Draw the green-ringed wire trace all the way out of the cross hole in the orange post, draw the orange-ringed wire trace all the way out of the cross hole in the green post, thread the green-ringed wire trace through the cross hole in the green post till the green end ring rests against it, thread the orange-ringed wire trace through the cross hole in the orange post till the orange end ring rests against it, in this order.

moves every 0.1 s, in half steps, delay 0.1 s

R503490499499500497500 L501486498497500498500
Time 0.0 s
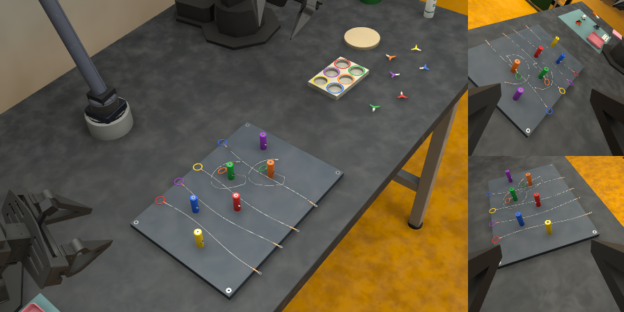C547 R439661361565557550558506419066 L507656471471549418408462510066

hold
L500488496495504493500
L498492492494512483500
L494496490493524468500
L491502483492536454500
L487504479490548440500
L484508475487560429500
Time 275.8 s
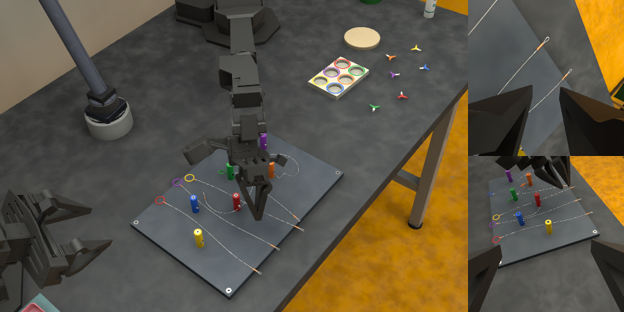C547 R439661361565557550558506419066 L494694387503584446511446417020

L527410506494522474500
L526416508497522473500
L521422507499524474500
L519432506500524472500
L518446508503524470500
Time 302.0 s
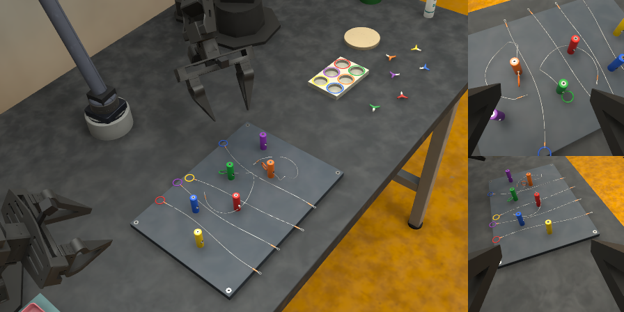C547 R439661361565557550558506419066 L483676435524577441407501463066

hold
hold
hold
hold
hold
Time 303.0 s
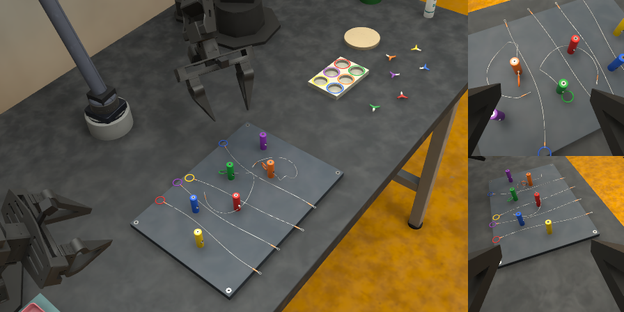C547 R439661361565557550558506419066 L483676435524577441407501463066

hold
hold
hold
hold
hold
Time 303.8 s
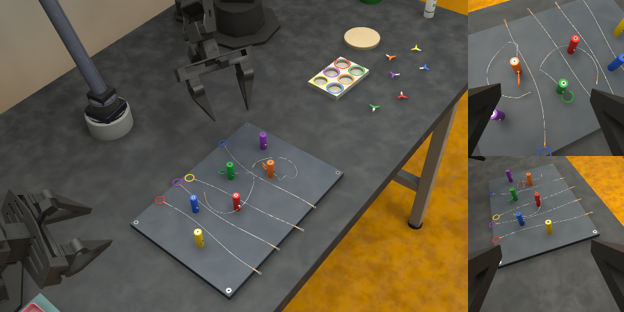C547 R439661361565557550558506419066 L483676435524577441407501463066

done
